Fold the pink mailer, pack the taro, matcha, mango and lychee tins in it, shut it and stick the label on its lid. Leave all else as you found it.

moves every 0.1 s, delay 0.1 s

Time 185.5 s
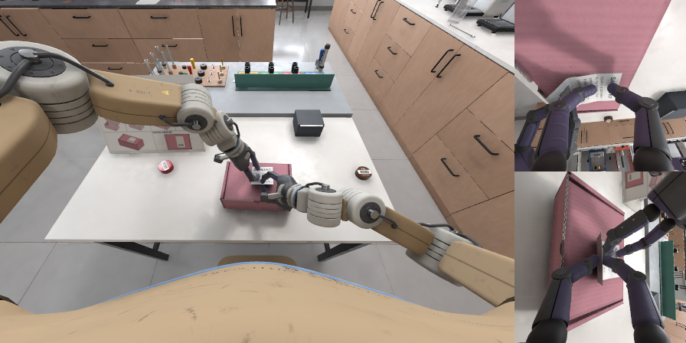C556 R505621321451565558505435576002t500491646i500509647e595598266 L500625335542591507499493600016t500520646i500487645e426535310 E500556

R502502500490493511500t500494500 Li500487505
R502501500490493512500t500496499 Lt500503501i500487504
R502500501489493513500t500499499 Lt500502501
R502500501489492513500 Lt500501501i500487504
R502501501490492513500t500502500
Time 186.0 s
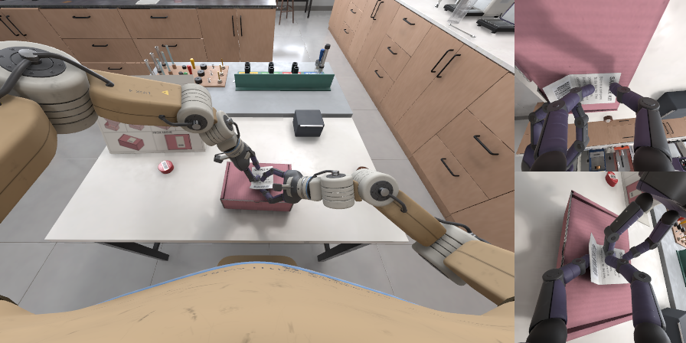C556 R505622322432561540508451587017t500481646i500515647e599596266 L500625335542591507498493600022t500522647i500484646e426535309 E500556

R502500501490492513500 L498504497500501501500t500500501i500487504
R501499500492495510500t500502500 Li500487504
Rt500502500 Lt500499500
R500499499499499501500t500502499 Li500487504
Rt500502499 Lt500499499
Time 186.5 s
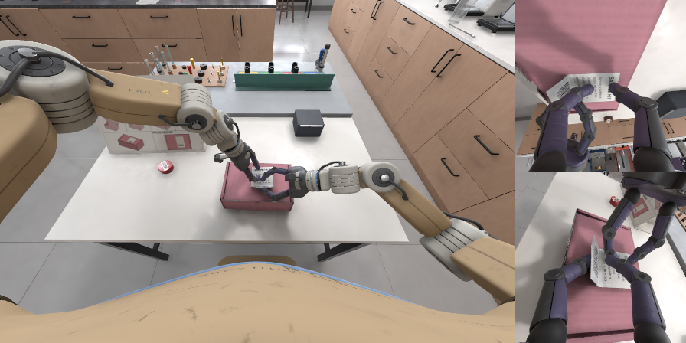C556 R506623322418551524506466594015t500483646i500515647e601594267 L500625335542591507499493600022t500521647i500483646e426535309 E500556

R499498499 Lt500498499i500486504
Rt500501500 Lt500498499
R499498499498500502500
R500500500493499505500
R501501501488498507500
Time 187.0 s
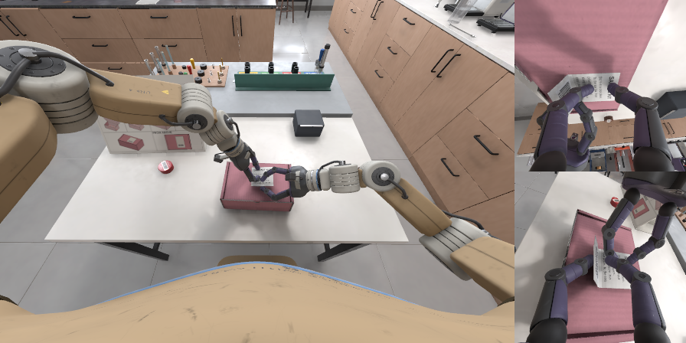C556 R506623322417551523506467594013t500485646i500515647e601594267 L500625335542591507499493600020t500519646i500483646e426535309 E500556

R500501501487498508500 Li500485504
R499501501490499507500t500501501
R499501500495499503500t500500501
Rt500499501
hold
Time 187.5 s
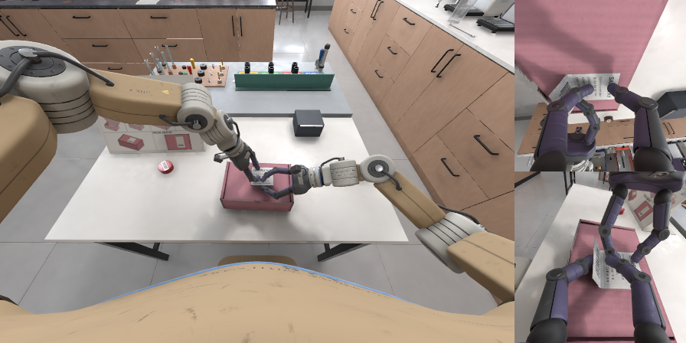C556 R506623323410543511506486599012t500486646i500515647e600593270 L500625335541591507499493600020t500519646i500482646e426535309 E500556

R499500499
R498499499502501496500t500498501
R498497498506504489500
R497496497509506483500 Li500485505
R496496496510506480500t500498500
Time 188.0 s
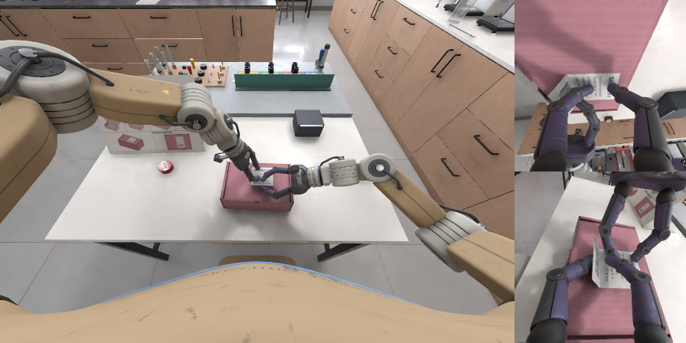C556 R506623322414550515507482598013t500485646i500515647e600593270 L500625335541591507499493600020t500519646i500482646e426535309 E500556

R496495497510506481500
R497495498510506481500t500499500 Li500484504
R497496497510506481500t500501500
R497496497511506480500e475487530
R498496497509505484500e477482531
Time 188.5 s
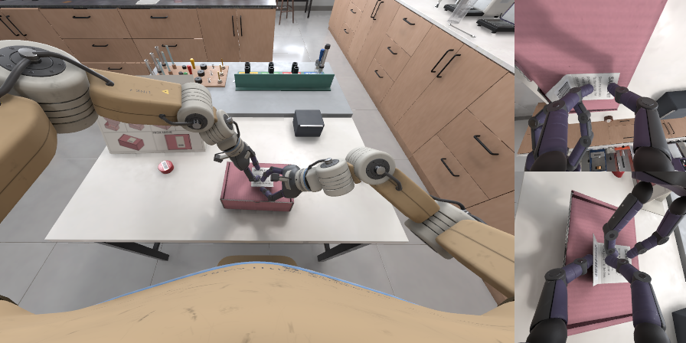C556 R505623322440572535508462592015t500484646i500515647e594591277 L500625335542591507499493600020t500519646i500482647e426535309 E500556

R499496499504503492500e487487518
R500498500501501497500e495495506 Li500485504
Re499499502
hold
R501499498
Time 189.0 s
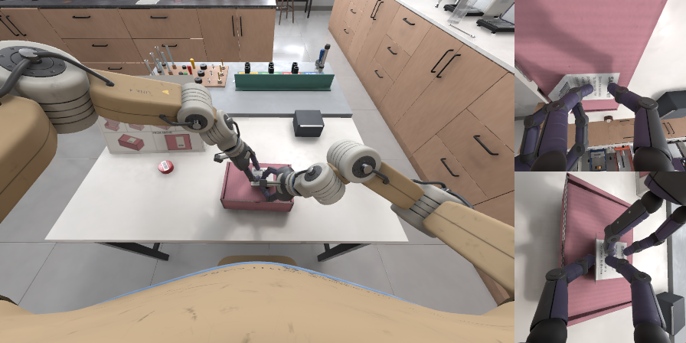C556 R505622322453576544505453588014t500485646i500515647e588586285 L500625335542591507499493600021t500519646i500482647e426535309 E500556

R503498497
R504498497e506496502
R504498497e507495502
hold
hold
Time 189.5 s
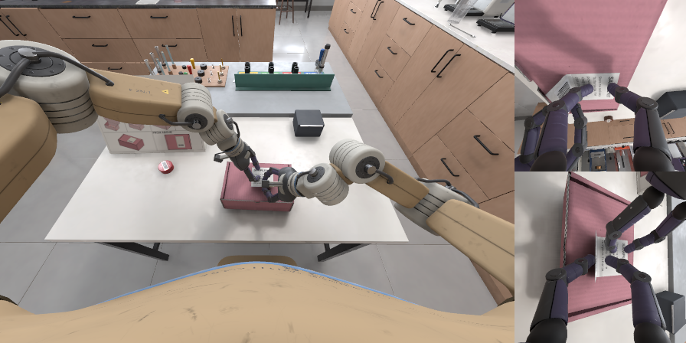C556 R507622321453577544505453588014t500485646i500515647e590585286 L500625335542591507499493600021t500519646i500482647e426535309 E500556

hold
R513492494e515488505
R528487490t500494500i500506500e533475507 Li500485503
R541488491t500487500i500513500e547470499
R547491495e553476484
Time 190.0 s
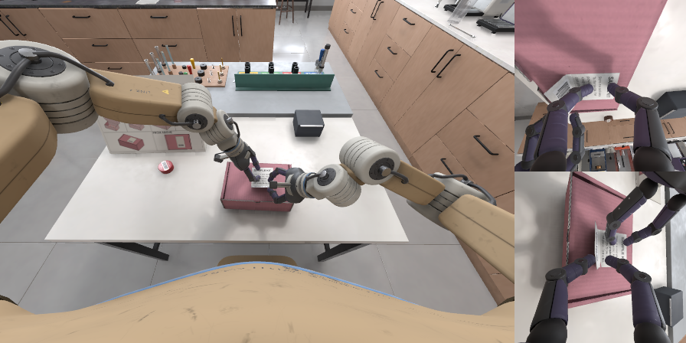C556 R513619319453576544506453588016t500483646i500516647e597580287 L500625335542591507499493600021t500519646i500482647e427535309 E500556

R549493496e552482472
R550493497e549484464
R550493497e545484458
R545494498e538481460
R528496498
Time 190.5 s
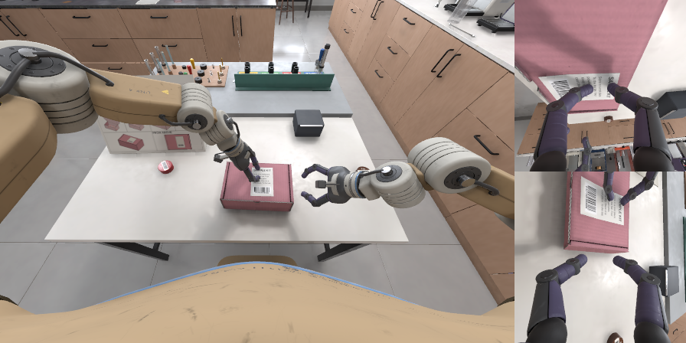C556 R540616317453577544506453588039t500472646i500528647e624569271 L500625335541591507499493600021t500519646i500482646e426535309 E500556

R509497499
Li500485505
R499499500
hold
hold
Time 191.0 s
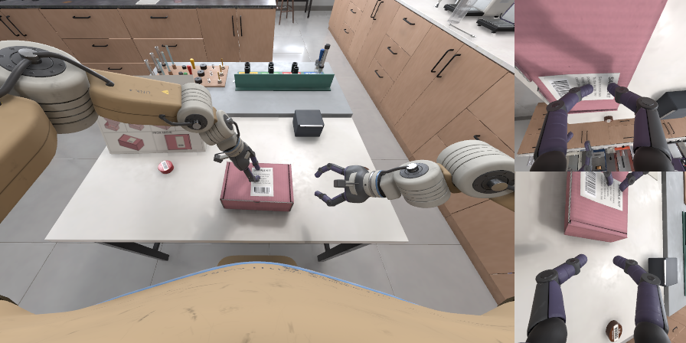C556 R547615317453577544505453588039t500472646i500528647e630565265 L500625335542591507499493600021t500519646i500482646e426535309 E500556

L499492497496500501500
L503482497493500501500
L517485497495500500500i500499500
L527495494i500510497
L521505495i500512496
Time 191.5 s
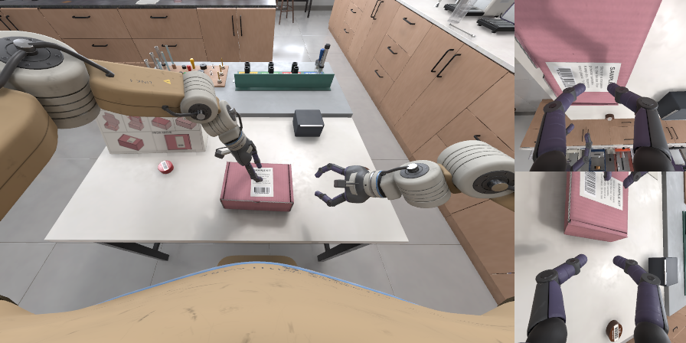C556 R547615317453577544505453588039t500472646i500528647e630565265 L503620334541591500499500600033t500519646i500469651e430533309 E500556

L506512498i500509497
L498513498e504507500
L498509498
L499505497
L498505496500500500500
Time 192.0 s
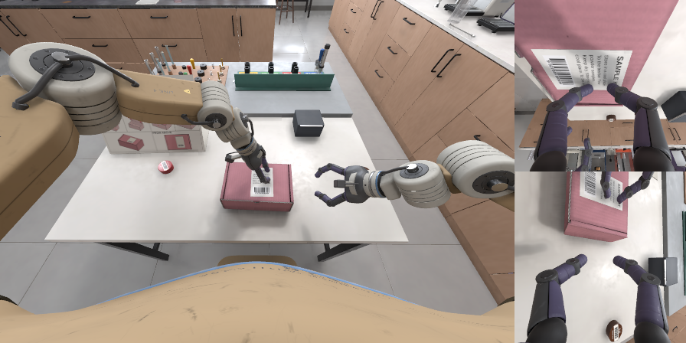C556 R547615317453577544505453588039t500472646i500528647e629565265 L509625333541591500499500600020t500518646i500482647e436535309 E500556

L498505496503500500500
L498502496505500500500
L498491497500500501500
L498481496495500501500
L499484483495500500500
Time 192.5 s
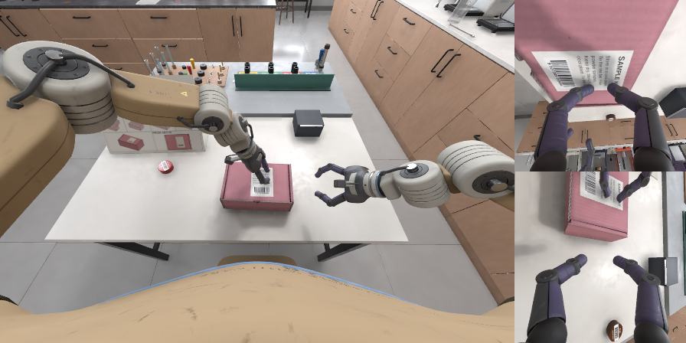C556 R547615317453577544505453588039t500472646i500528647e629565265 L508624333541591504499496600020t500519646i500483646e434534309 E500556

L497495469
L497505476
L498512491
L500513497
L499510496
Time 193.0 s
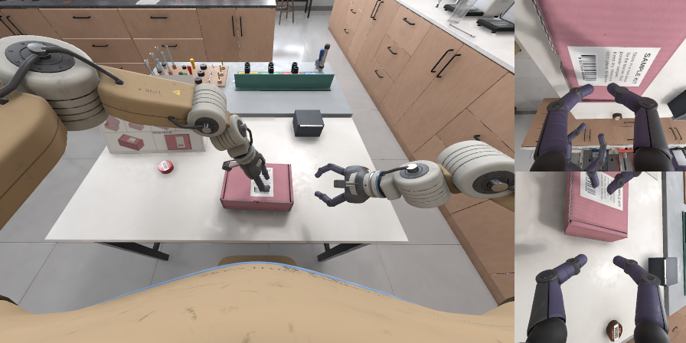C556 R547615317453577544505453588039t500472646i500528647e630565265 L508623324541591500499500600020t500519646i500482646e432534309 E500556

L498505497
L498504497501501500500
L498504497504501500500
L498501496505500500500
L498490497500500501500
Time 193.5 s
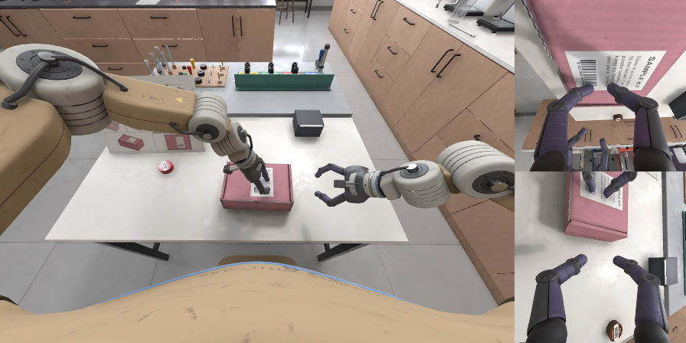C556 R547615317453577544505453588039t500472646i500528647e629565265 L508625324542591503500497600020t500519646i500482646e431536310 E500556

L496480500494500501500t500499500
L483484502
L471495503e477492499
L477506502e484500500
L491512500
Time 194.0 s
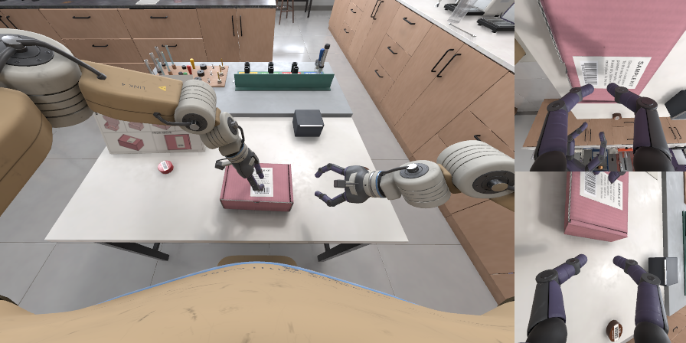C556 R547615317453577544505453588039t500472646i500528647e629565265 L501620324541591501499500600019t500518646i500482646e425531309 E500556

L499513497
L500510495
hold
L498503497
L498503497503500500500t500501500
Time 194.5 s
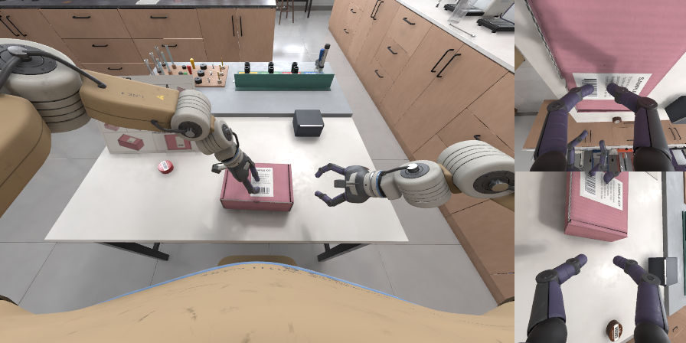C556 R547615317453577544505453588039t500472646i500528647e629565265 L500625324541591501499499600019t500518646i500482646e424534309 E500556

L498501496505500500500
L498490497500500500500t500501501
L496478499495499501500t500507501i500491501
L482471496495497502500t500509500i500488500
L466471491498494502500i500491500
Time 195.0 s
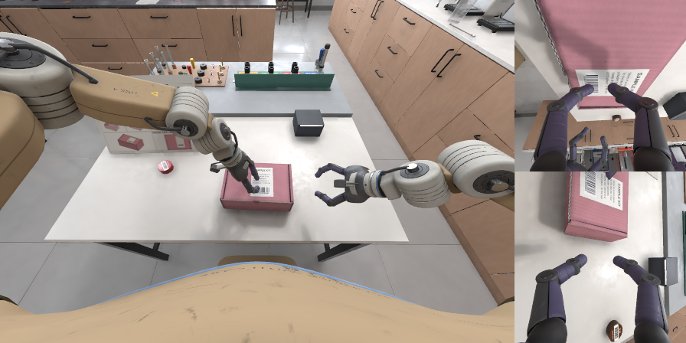C556 R547615317453577544505453588039t500472646i500528647e630565265 L499621323541591502499498600023t500521646i500481647e423531309 E500556

L452481491499489503500
L445493494498485505500e462487488
L443499496498483506500
L442499496498482507500
L442499495498483506500
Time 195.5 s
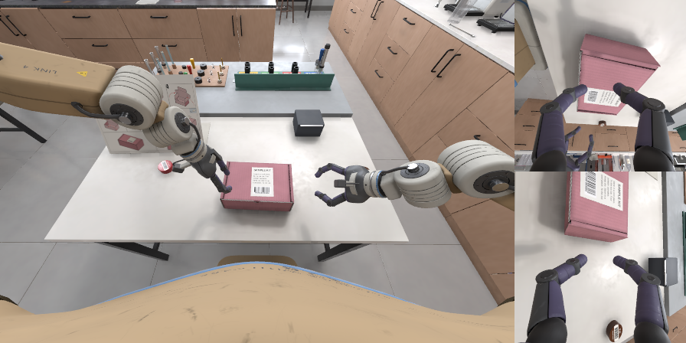C556 R547615317453577544505453588039t500472646i500528647e630564265 L474613321533594507476501597039t500528646i500472647e403523303 E500556

L445499496498484506500
L466499497499490504500
L488499498
hold
hold
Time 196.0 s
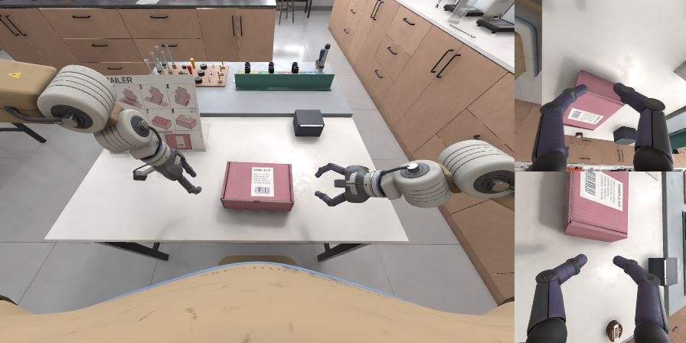C556 R547614317453577544505453588039t500472646i500528647e630565265 L453613320524596512456500590039t500528646i500472647e390522296 E500556

hold
hold
hold
hold
hold
